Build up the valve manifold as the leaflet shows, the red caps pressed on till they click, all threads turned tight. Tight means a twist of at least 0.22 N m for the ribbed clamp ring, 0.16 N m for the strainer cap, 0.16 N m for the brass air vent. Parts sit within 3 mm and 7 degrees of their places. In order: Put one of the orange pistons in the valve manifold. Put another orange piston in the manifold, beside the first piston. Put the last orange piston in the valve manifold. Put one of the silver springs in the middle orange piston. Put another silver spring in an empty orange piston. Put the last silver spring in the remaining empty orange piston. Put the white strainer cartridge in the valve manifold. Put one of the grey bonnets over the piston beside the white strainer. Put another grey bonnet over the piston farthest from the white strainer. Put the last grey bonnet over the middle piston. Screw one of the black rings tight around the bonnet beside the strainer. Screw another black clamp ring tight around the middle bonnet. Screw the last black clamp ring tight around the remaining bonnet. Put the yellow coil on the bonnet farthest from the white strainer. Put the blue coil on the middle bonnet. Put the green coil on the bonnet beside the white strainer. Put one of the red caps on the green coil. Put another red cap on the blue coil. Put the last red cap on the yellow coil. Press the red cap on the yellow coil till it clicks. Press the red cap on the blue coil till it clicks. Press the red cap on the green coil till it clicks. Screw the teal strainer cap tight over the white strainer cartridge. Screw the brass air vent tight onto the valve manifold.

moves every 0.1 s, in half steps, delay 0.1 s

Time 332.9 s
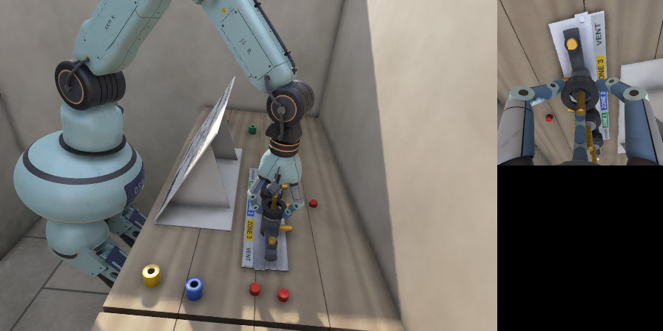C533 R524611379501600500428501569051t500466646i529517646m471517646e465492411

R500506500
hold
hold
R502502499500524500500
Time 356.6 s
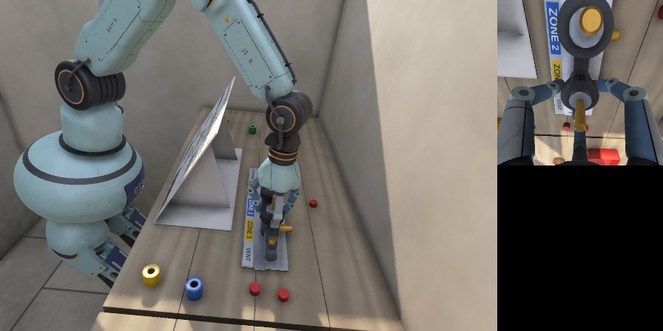C533 R524615379500600499582500443051t500466646i529517646m471516646e466494410

R501500502499604498500
R503498501500606500500i478486490
R503500501500604500500
R503500501500604500500
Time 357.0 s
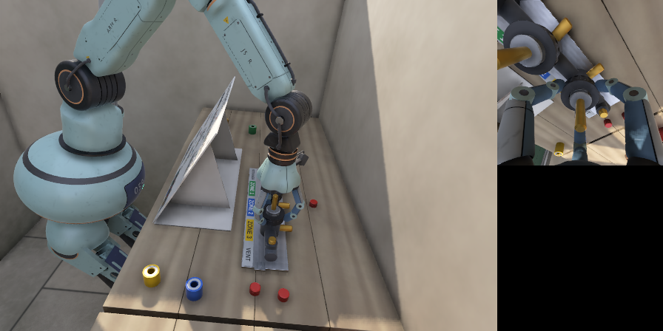C533 R524615379500600500519500402051t500466646i529517646m471516646e466494410

R503498501500604500500
R503500501499604498500
R503500501499606498500
R503498501500604500500i478485490m524487489
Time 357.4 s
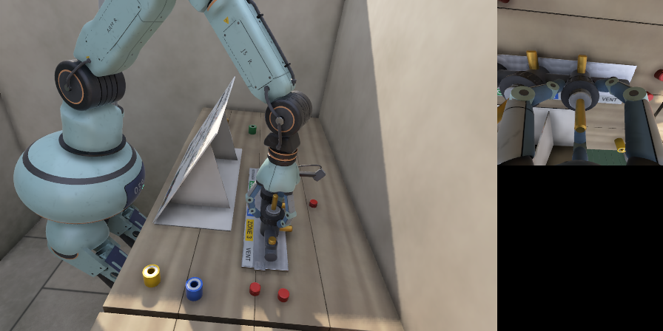C533 R524615379500600500444500417051t500466646i529517646m471516646e466494410

R504498500500602500500
R504498500499592498500i475488490m522485490
R504498499499576498500
R502498499500546500500i473492490m519480490
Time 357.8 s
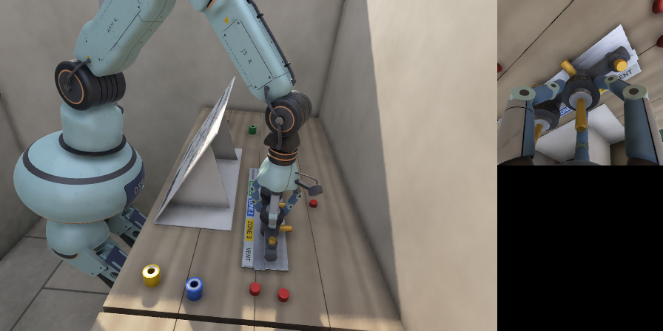C533 R524615379500600500404500472052t500467646i533512646m475522646e466494410

Ri470495489m516476490
Ri470498490m515473490
Ri470499490m514472490
R502498499500506500500i469500489m514471489
R500498500500520500500i469501489m514471489
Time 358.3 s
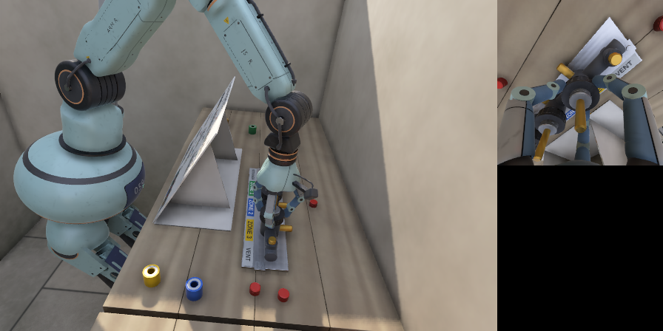C533 R524615379500600500401500484051t500467646i532510646m476523646e466494410

R501498502500534500500i469502490m514470489
R501498502500528500500i469504490m514470489
hold
Rm513469489
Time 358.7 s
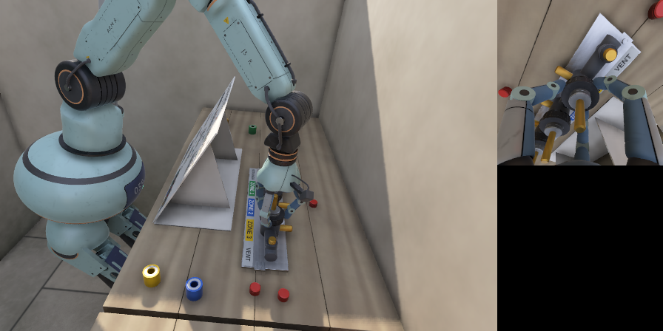C533 R524615379500600500400500499051t500467646i531513646m474522646e466494410

hold
Rt500514496i478497493m513477492
Rt500505499i493500499m505493499
R503498501500504500500t500499500i501500500m500501500
Rt500497500i502502500m497502500
R501496502t500495500i503503500m495501500
R499484498
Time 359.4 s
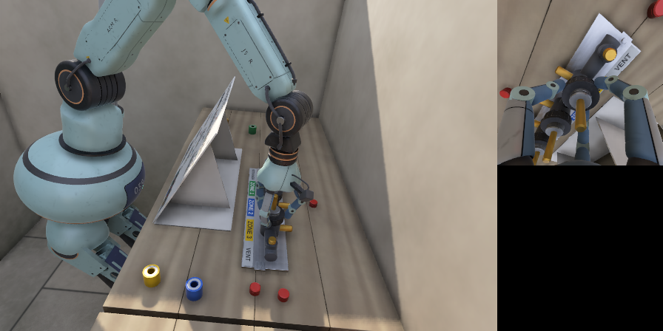C533 R524615379500600500400500499055t500465646i533515646m473524647e466494410

R495470493500498500500
R489468478500486500500i501501500m498500500
R482472462500472500500t500499500i501502500m497498500
R476482441500456500500i500502500m497497500
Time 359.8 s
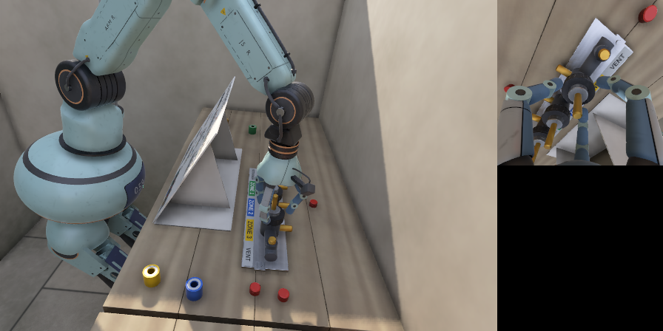C533 R523610377500600500400500496062t500462646i534517646m469524647e464492410

R467490423500444500500t500499500i500502500m497497500
R456498418500438500500m498498500
R445506423500436500500i500501500
R433512436498436501500m500499500
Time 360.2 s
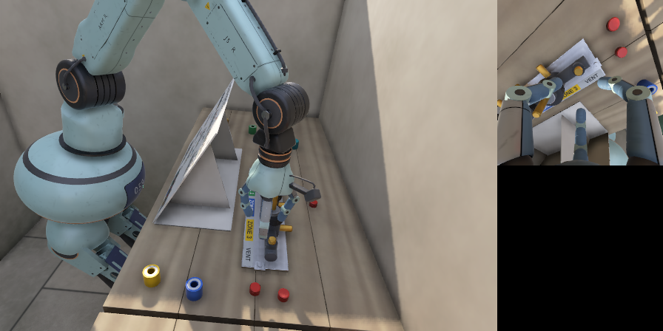C533 R516607362501600500409501458063t500461646i534519646m466521647e460492404

R424514446498436501500m500499500
R416514456498434501500
R412516464500434500500
R410518474500436500500
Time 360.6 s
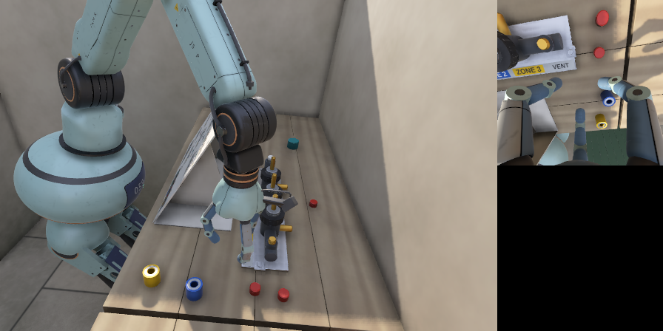C533 R500610349500600500439500421063t500461646i534519646m465520647e455490399

R405520478498434501500
R407520484498434501500
R408520485501436502500
R416518489501442502500
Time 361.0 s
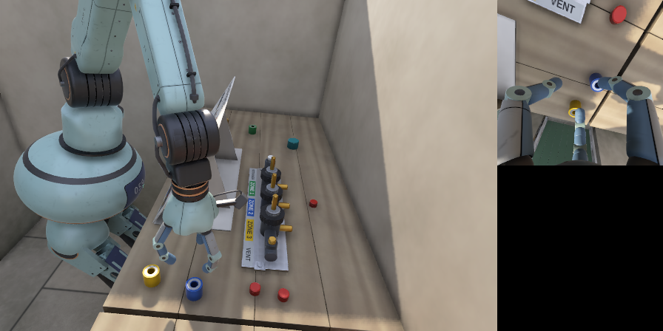C533 R479614344501600499484500401063t500461646i534519646m465520647e448487396

R427516491499448503500
R450514494498464501500
R469512497500478500500
R485506500501490502500
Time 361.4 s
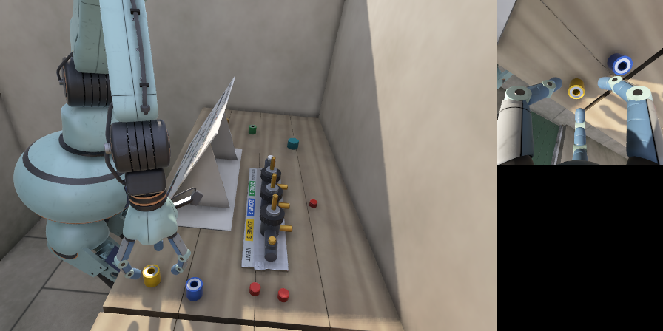C533 R464618342501600499520499402063t500461646i534519646m465520647e444487393

R496502500
hold
hold
hold
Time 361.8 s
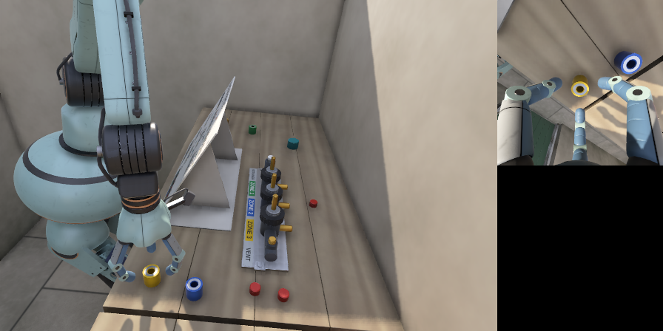C533 R462619342500600500524500403063t500461646i534519646m465520647e443487392

R500506500
R500514500
R500524500
R500528500
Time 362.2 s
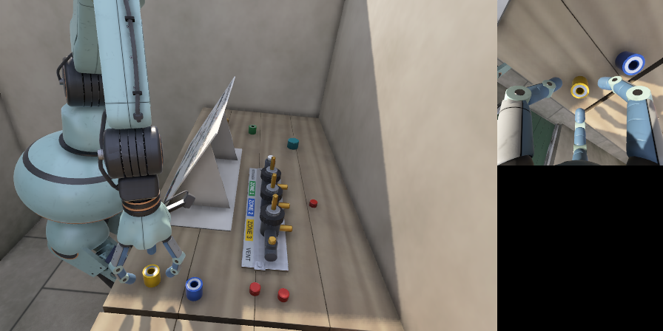C533 R462621342500600500524500403063t500461646i534519646m465520647e444487391

R500524500
R500518500
hold
hold
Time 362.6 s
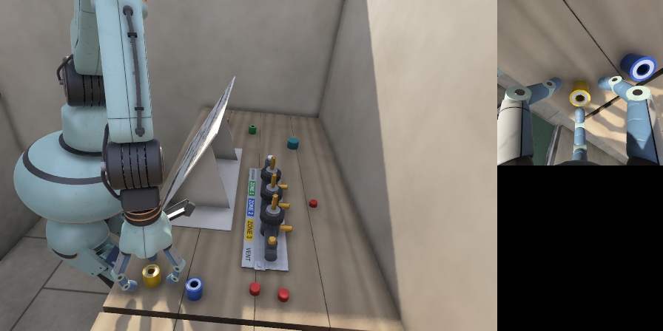C533 R462625342500600500524500403063t500461646i534519646m465520647e446490388

hold
Rt500511500i490494500m510494500
hold
Rt500512500i490494500m511494500
Rt500511500i489494500m511494500
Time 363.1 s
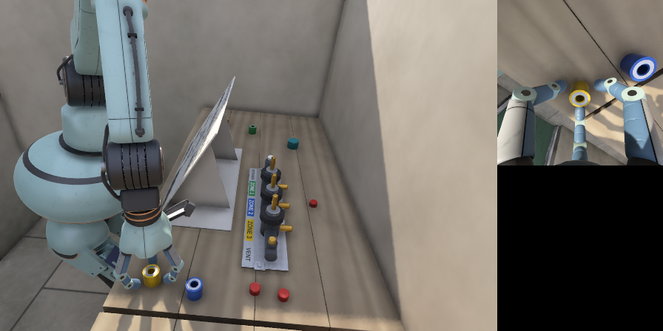C533 R462625342500600500524500403046t500470646i527515647m473516647e446490388

Rt500503499i496498498m505497498
Rt500503500i497498500m504498500
Rt500502500i497498499m504498499
Rt500508498i491495497m509495497
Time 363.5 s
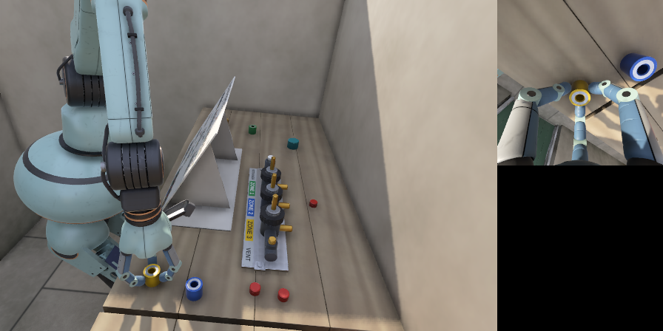C533 R462625342500600500524500403032t500476646i521512646m480512646e446490388

Rt500512496i486492494m514492493
Rt500509496i489494495m511493494
R500488500i489494495
R500468500
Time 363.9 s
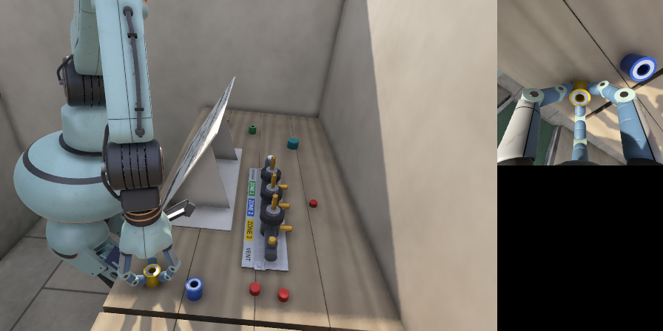C533 R462625342500600500524500403026t500479646i519510646m482511645e446490388

R503448503500496500500i488494495m511493495
R511432506500492500500t500509497
R522422513500482500500t500510496i486493494m513492494
R536416520500470500500t500512495i485492492m515491492
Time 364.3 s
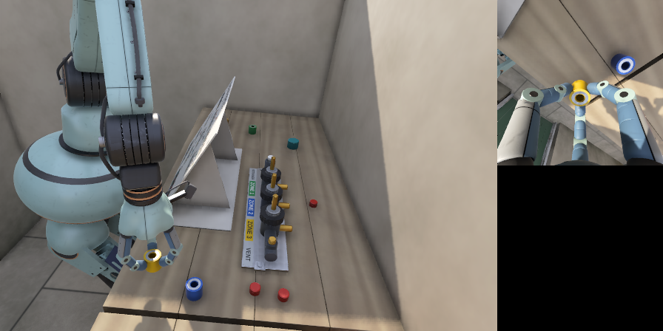C533 R464613343500600499529499404026t500478646i518510646m482511646e443485395

R548416528500458500500i484492492
R557414535500450500500
R562420536500448500500
R564428537502446499500
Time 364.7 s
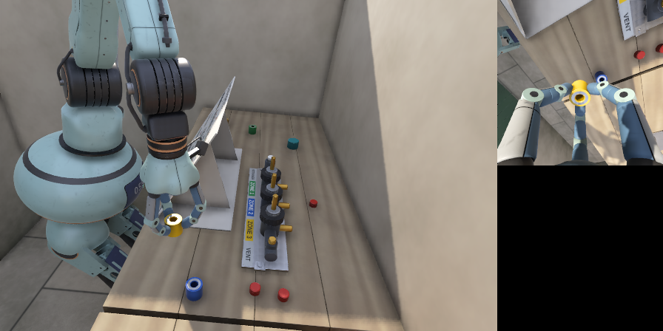C533 R474594349500600499558499418026t500479646i518510646m482511646e439478408

R564442537502446499500
R562458537502446499500
R562476537500446500500
R562490537500446500500
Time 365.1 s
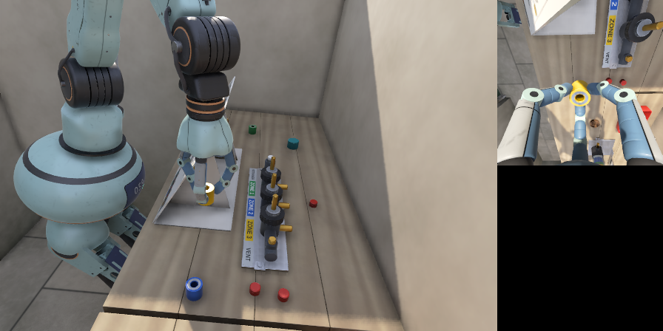C533 R488583358500600499586499448026t500479646i518510646m482511646e438476415

R562502537502446499500
R562510537502446499500
R562516537500448500500
R564520537500446500500
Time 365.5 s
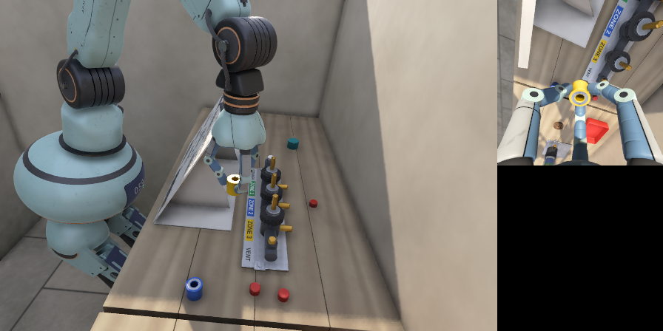C533 R502584366500600499599500486026t500479646i518510646m482511646e443478415

R562524537500446500500
R560524536502448499500
R557524535501450497500
R553524530501454497500
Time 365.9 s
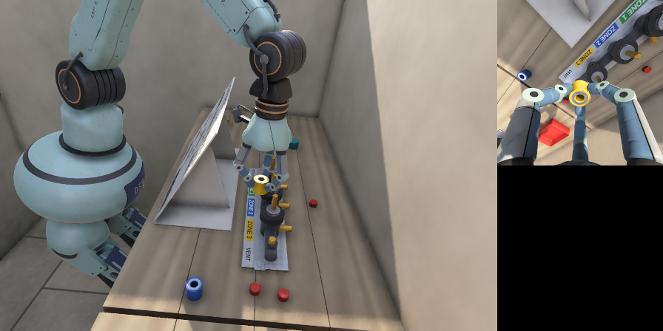C533 R515589374500600500596500526026t500479646i518510646m482511646e451482415

R542520524500466500500
R528516517500478500500
R513512510499488498500
R503506503
